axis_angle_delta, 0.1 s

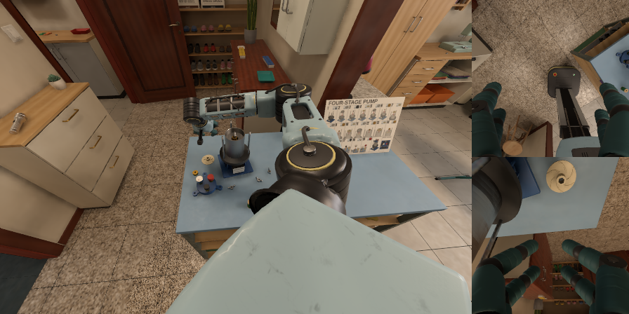R 519 -472 206, 27 -48 -84, 87 50 -1, 27, tips 18 -22 131, 19 22 131, -19 21 131, -19 -21 131. L 441 182 560, 0 0 -100, 0 -100 0, 112, tips 19 66 131, 19 -66 131, -19 -66 131, -19 66 131. Base. Head -57 50. Camera 97 -66 695, 35 -54 -77, -83 -55 0

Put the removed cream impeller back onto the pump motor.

right position: 1.6 0.7 -7.5; rotation: -0.07 -0.12 -0.99 8.1; gripper: 2.7; thumb: 0.0 0.1 0.0; index: 0.0 0.0 0.0; middle: 0.0 -0.1 0.0; ring: 0.0 0.0 0.0
left position: 0.0 0.0 0.0; rotation: -0.13 0.99 0.06 0.1
base: 0.0 0.0 0.0
